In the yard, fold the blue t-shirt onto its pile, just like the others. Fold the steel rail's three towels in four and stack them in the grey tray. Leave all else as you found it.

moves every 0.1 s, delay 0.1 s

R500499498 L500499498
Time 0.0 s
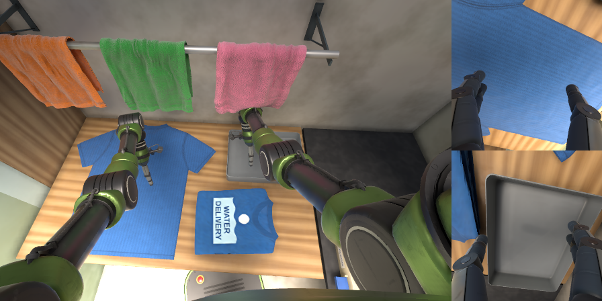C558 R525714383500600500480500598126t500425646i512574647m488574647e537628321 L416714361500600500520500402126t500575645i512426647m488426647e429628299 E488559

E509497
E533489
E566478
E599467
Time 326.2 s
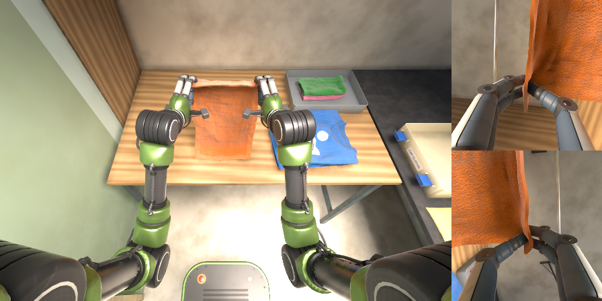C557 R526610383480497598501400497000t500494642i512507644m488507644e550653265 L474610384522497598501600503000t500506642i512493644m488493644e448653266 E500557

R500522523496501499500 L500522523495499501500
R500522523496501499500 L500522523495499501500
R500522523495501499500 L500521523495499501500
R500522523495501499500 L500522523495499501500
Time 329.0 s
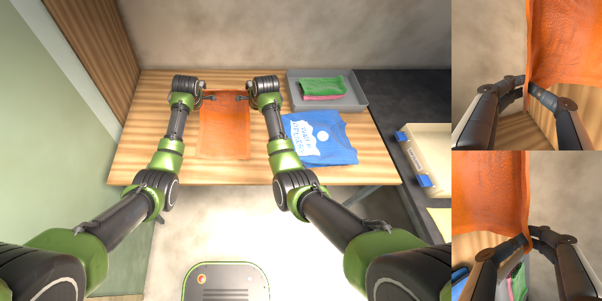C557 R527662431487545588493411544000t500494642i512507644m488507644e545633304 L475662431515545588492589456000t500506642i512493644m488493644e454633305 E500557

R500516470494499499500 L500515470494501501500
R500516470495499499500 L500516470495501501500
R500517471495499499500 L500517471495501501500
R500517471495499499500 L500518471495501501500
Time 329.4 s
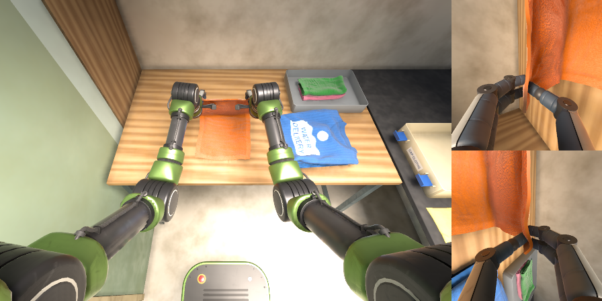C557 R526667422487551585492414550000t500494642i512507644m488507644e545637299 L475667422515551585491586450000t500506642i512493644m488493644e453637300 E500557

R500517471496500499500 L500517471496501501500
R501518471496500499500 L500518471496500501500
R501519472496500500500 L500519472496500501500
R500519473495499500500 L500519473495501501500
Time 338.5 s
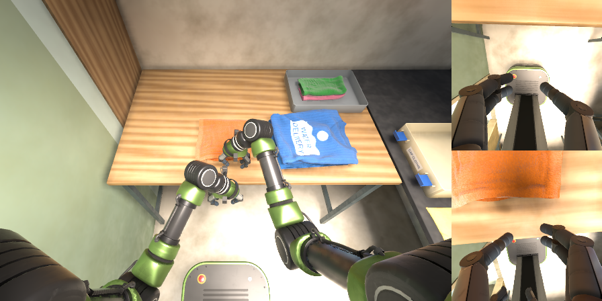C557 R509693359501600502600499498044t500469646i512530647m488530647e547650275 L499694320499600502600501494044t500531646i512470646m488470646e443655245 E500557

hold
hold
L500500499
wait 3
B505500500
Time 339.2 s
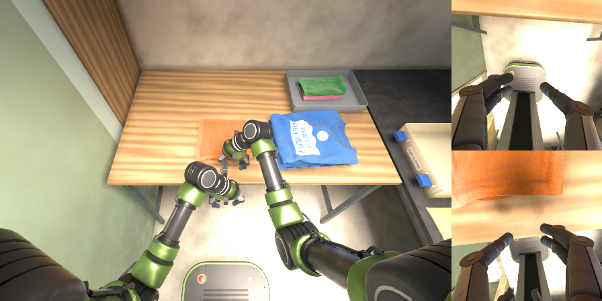C557 R508694358500600500600500496044t500469646i512530647m488530647e546650275 L500694318500600500600500496044t500531646i512470646m488470646e443655244 E500557

B514501501
B525501502
B535501503
B543502503
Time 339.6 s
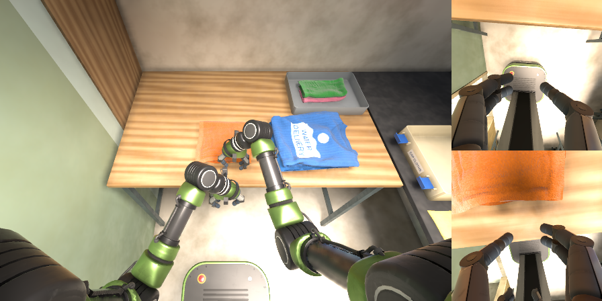C557 R508693360500600501600500496044t500469646i512530647m488530647e546650277 L500694320500600501600500496044t500531646i512470646m488470646e443655247 E500557

B549502503
B553502504
B556503504
B557503504
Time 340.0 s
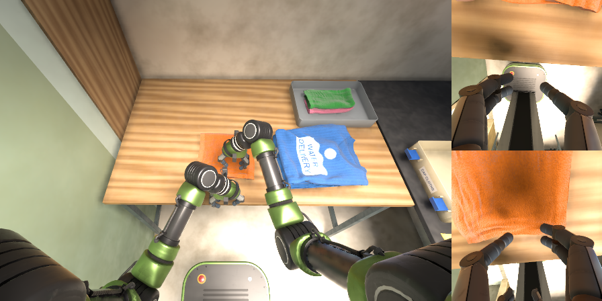C557 R508694359500600500600500496044t500469646i512530647m488530647e547650275 L500694319500600500600500496044t500531646i512470646m488470646e443655244 E500557

B556503504
B553502504
B549502503
B542502503
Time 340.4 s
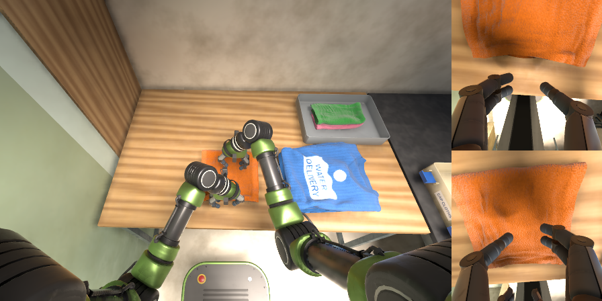C557 R508694358500600500600500496044t500469646i512530647m488530647e547650274 L500694318500600500600500496044t500531646i512470646m488470646e443655244 E500557

B534502503
B525501502
B515500501
hold
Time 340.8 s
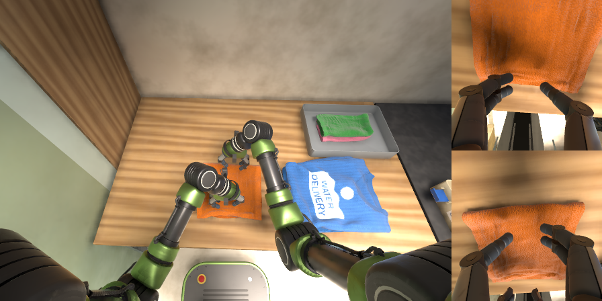C557 R508694357500600500600500496044t500469646i512530647m488530647e547650273 L500694317500600500600500496044t500531646i512470646m488470646e443655242 E500557

hold
hold
hold
hold
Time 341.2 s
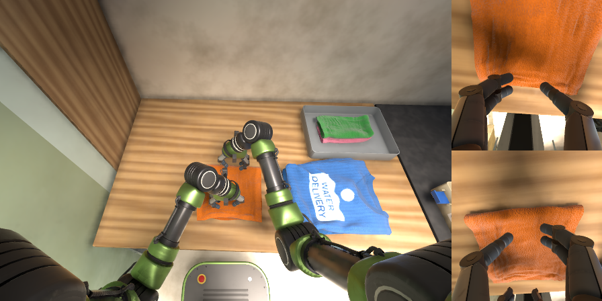C557 R508694358500600500600500496044t500469646i512530647m488530647e546650275 L500694318500600500600500496044t500531646i512470646m488470646e442655244 E500557

hold
hold
hold
hold
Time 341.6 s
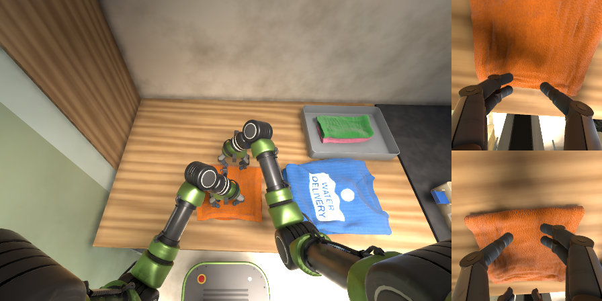C557 R508694358500600500600500496044t500469646i512530647m488530647e547650274 L500694318500600500600500496044t500531646i512470646m488470646e443655244 E500557

R499506499t500498500i500503500m500502500 L502506498t500503500i500498500m500498500
R497514499 L504514499
R496521500t500498500 L506521499i500498500m500498500
R496524499i500501500 L506524499
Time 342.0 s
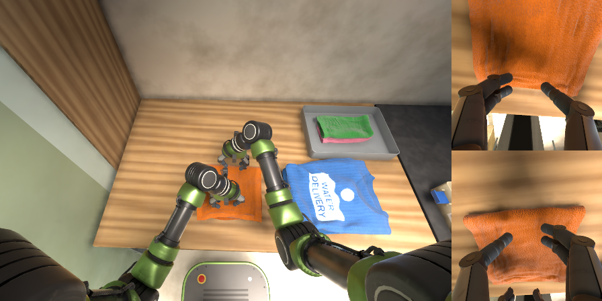C557 R508696359500600500600500496046t500468646i512532647m488531647e546650275 L500696319500600500600500496047t500533646i512469646m488469646e443655244 E500557

R496524499500500501500 L506525498
R496522498 L506523498
R497519498 L504520498
R499516499 L502516499
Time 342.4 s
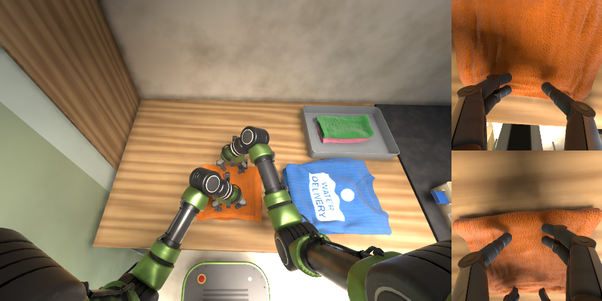C557 R506703359500600500600500496048t500467646i512532647m488532647e546650274 L502703318500600500600500496048t500533646i512468646m488468646e442655244 E500557

R500511499 L501511499
R500508499 L500507499
L500504499
Rm500501500
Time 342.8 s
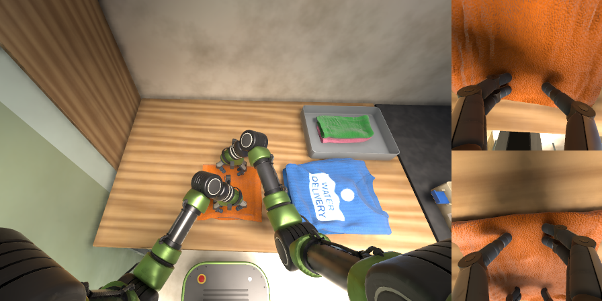C557 R506708359500600500600500496048t500467646i512532647m488532647e546650274 L503708318500600500600500496049t500533646i512468646m488468646e442655244 E500557

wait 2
Rt500502500i500498500m500498500 Lt500497499i500501500m500501500
Rt500506499i500495499m500495499 Lt500493499i500505500m500505500
Rt500510498i500493499m500492499 Lt500489498i500508499m500508499
Rt500510498i500493499m500492499 Lt500489498i500509499m500509499
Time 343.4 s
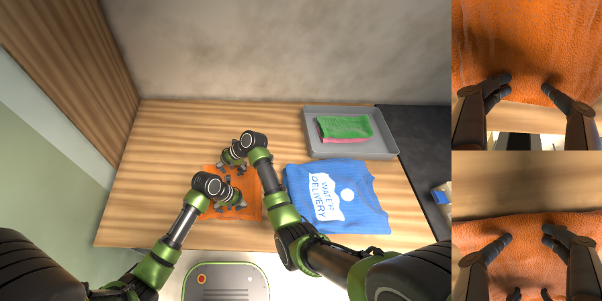C557 R506708359500600500600500496046t500468645i512532646m488531647e546650275 L503708318500600500600500496046t500531645i512468646m488468646e442655244 E500557

Rt500510498i500491499m500491499 Lt500489497i500510498m500510498
Lt500493499i500507499m500507499
Rm500494499 Lt500497500
Rt500502500i500497500m500497500 Lt500500501i500501501m500502501
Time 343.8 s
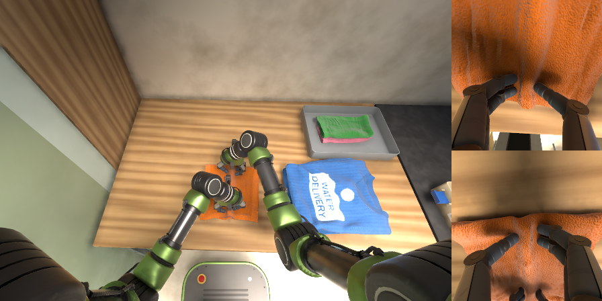C557 R506708359500600500600500496026t500479643i512523645m488523645e546650274 L503708318500600500600500496024t500519643i512478645m488478645e442655244 E500557

Rt500501501 Li500501501
Rt500500501 Lt500501501i500500501m500500501
Rt500503500i500496500m500496500 Lt500498500i500503500m500503500
Rt500505499i500495499m500495499
Rt500509497i500491498m500491498 Lt500493499i500506499m500506499
Rt500509497i500491498m500491498 Lt500491497i500508498m500508498
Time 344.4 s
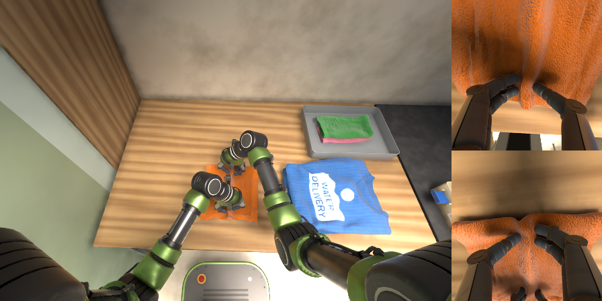C557 R506708359500600500600500496019t500483643i512519645m488519645e546650274 L503708318500600500600500496020t500518644i512481645m488481645e442655244 E500557

Rt500510496i500490497m500490497 Lt500487495i500511497m500511497
Ri500492498m500492498 Li500510497
Rt500511496i500490497m500491497 Lt500489496i500511497m500510497
Lt500489496i500510497m500510497
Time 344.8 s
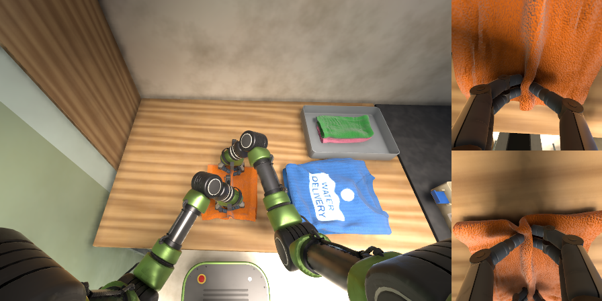C557 R506708359500600500600500496008t500488642i512514644m488512644e546650274 L503708318500600500600500496009t500512642i512486644m488486645e442655244 E500557

Rt500514494i500489496m500489496 Lt500485494i500513496m500512496
Rt500515493i500488496m500488496 Lt500484493i500513495m500513495
Rt500515493 Li500514495m500513495
Rt500515493i500488496 Lm500514495
Rm500488495
Lt500484493
Rt500516493
Li500515495
Ri500488495
Ri500487495m500487495 Lm500514494
Lt500484492i500515494
hold
Rt500516492
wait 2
R500495500 L500495499
R500488499 L500489499
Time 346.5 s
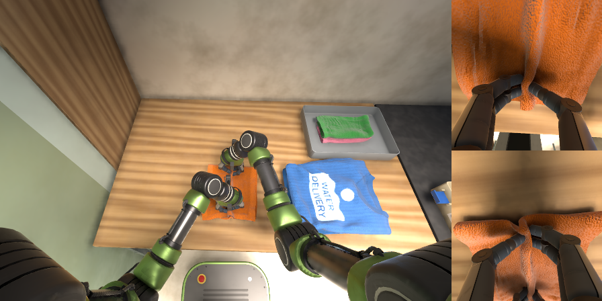C557 R506708359500600500600500496005t500489642i512512644m488511645e546650274 L503708318500600500600500496007t500511642i512486645m488487645e442655244 E500557

R500479500 L500479499
R500471499t500516492 L500471499
R500465499 L500465499i500516494m500512495
R500463499 L500463499
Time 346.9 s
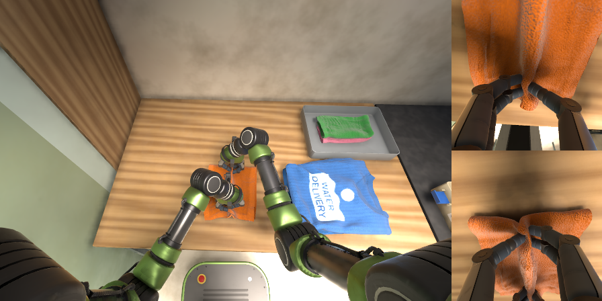C557 R506702358500600500600500496003t500490642i512511644m488510644e546650274 L503702318500600500600500496005t500510642i512486646m488490644e442655244 E500557

R500463500 L500463499
R500463500 L500463499
R500463500 L500463499t500484493
R501463499 L500464499500500501500
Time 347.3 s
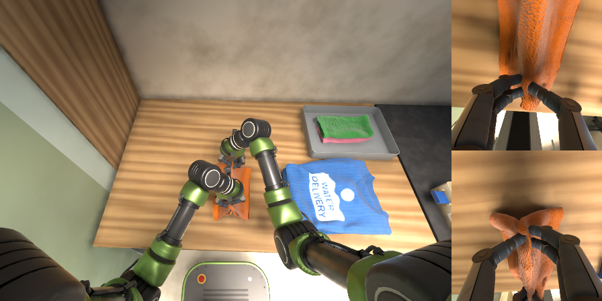C557 R506690358500600500600500496003t500490642i512511644m488510644e546650275 L503690318500600500600500496005t500510642i512486646m488490644e443655246 E500557

R501466499500501501500 L500467498502503502500
R502470499500503502500 L499471498504506504500i500517493
R503475499500505503500 L496475499506510506500
R506479499500506503500 L494478499508512508500m500513495
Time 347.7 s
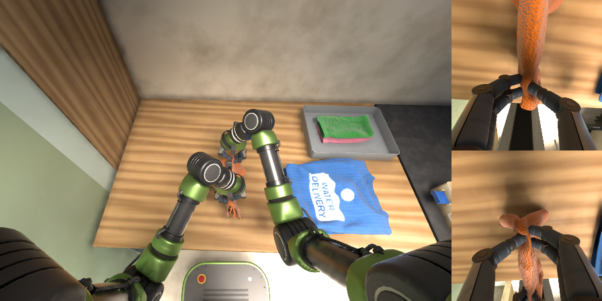C557 R506679358498600501600502494003t500490642i512511644m488510644e546649277 L503680318498600503600502492005t500509642i512485646m488490645e445655248 E500557

R508481498500507504500 L491482500509514509500
R509483497500507504500 L489484500509514509500
R509485497500507505500 L488486501509515509500t500484492i500518493
R509488497500507505500 L488487501509515509500m500512494
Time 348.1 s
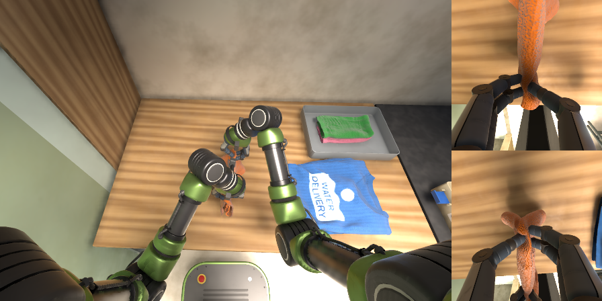C557 R508673358494600501599506487003t500490642i512510644m488510644e547649276 L500674319490599514597513478004t500509642i512485646m488491645e446655250 E500557

R509490497500507505500 L489490502509514508500
R509492497501507505500 L489492502510514508500
R509494497501507505500 L490494502511514507500
R509495497501507505500 L490495503511514507500
